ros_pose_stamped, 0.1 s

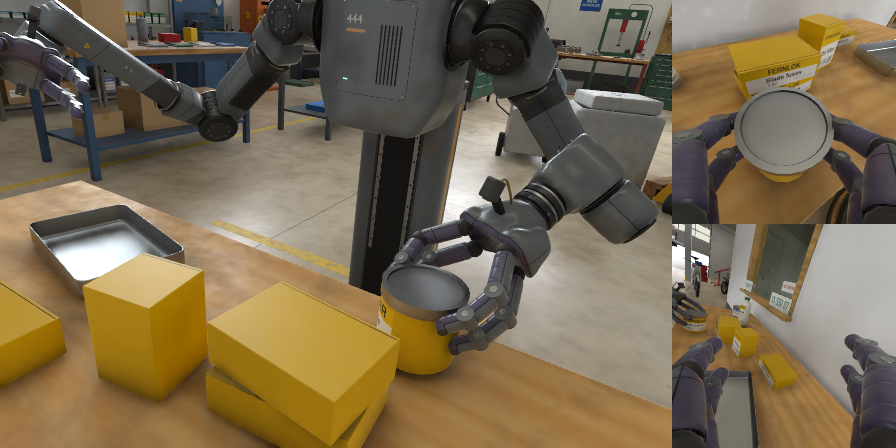R 633 -337 265, 56 83 -7, 79 -51 33, 151, tips 22 -87 176, 22 87 176, -22 87 176, -22 -87 176. L 518 307 71, 69 -42 -58, -52 -85 0, 89, tips 22 54 175, 22 -55 176, -22 -54 176, -22 54 176. Camera 989 443 384, -79 -46 -41, -53 85 7
right_pose: {position: {x: 0.6329, y: -0.3366, z: 0.2651}, orientation: {x: -0.580, y: -0.446, z: -0.647, w: 0.213}}
right_gripper: {position: 0.1513}
right_thumb: {thumb_x: 0.0221, thumb_y: -0.0874, thumb_z: 0.1760}
right_index: {index_x: 0.0221, index_y: 0.0872, index_z: 0.1761}
right_middle: {middle_x: -0.0221, middle_y: 0.0872, middle_z: 0.1761}
right_ring: {ring_x: -0.0221, ring_y: -0.0872, ring_z: 0.1761}
left_pose: {position: {x: 0.5184, y: 0.3074, z: 0.0711}, orientation: {x: 0.857, y: -0.240, z: 0.439, w: 0.124}}
left_gripper: {position: 0.0894}
left_thumb: {thumb_x: 0.0222, thumb_y: 0.0540, thumb_z: 0.1754}
left_index: {index_x: 0.0221, index_y: -0.0546, index_z: 0.1758}
left_middle: {middle_x: -0.0221, middle_y: -0.0536, middle_z: 0.1757}
left_ring: {ring_x: -0.0221, ring_y: 0.0536, ring_z: 0.1757}

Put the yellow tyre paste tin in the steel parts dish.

right_pose: {position: {x: 0.6322, y: -0.3372, z: 0.2655}, orientation: {x: -0.580, y: -0.446, z: -0.648, w: 0.213}}
left_pose: {position: {x: 0.5196, y: 0.2802, z: 0.0945}, orientation: {x: 0.855, y: -0.248, z: 0.438, w: 0.128}}
left_gripper: {position: 0.0744}
left_thumb: {thumb_x: 0.0221, thumb_y: 0.0203, thumb_z: 0.1695}
left_index: {index_x: 0.0221, index_y: -0.0057, index_z: 0.1639}
left_middle: {middle_x: -0.0221, middle_y: -0.0026, middle_z: 0.1626}
left_ring: {ring_x: -0.0221, ring_y: 0.0046, ring_z: 0.1637}
